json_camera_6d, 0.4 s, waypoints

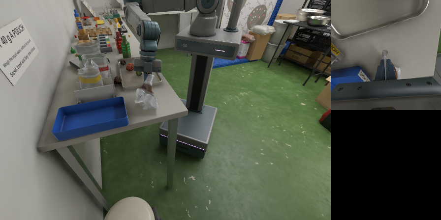R -80 -99 668, -7 91 41, 99 1 14, 2. Base. Camera 1236, 0 -75 -66
{"arm": {"position": [-0.080, -0.099, 0.668], "rotation": [-0.122, -0.418, 0.900, 0.990, 0.015, 0.140], "gripper": 0.002}, "base": [0.000, 0.000, 0.000]}

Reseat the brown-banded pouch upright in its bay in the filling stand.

{"arm": {"position": [-0.080, -0.099, 0.667], "rotation": [-0.114, -0.420, 0.900, 0.991, 0.016, 0.133], "gripper": 0.004}, "base": [0.000, 0.000, 0.000]}
